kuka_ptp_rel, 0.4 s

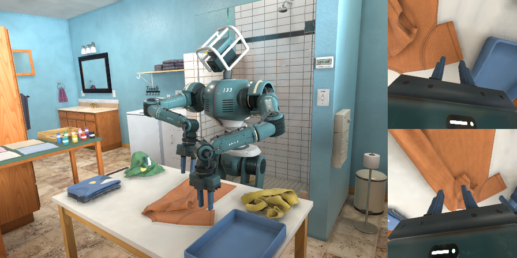R joints 86 9 -102 94 74 -77 88, 439 36 958, 19 1 -98, -1 100 1, 42. L joints 75 33 -89 67 80 -78 36, 564 226 906, 1 0 -100, 0 100 0, 32. Torso joints 476. Base. Camera 1278 776 1382, -76 -62 -20, -63 78 -5

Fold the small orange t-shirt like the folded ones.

R: PTP_REL {A1 -1.42, A2 0.21, A3 0.15, A4 -9.76, A5 -2.02, A6 3.41, A7 -8.81}
R: GRIP(43.3)
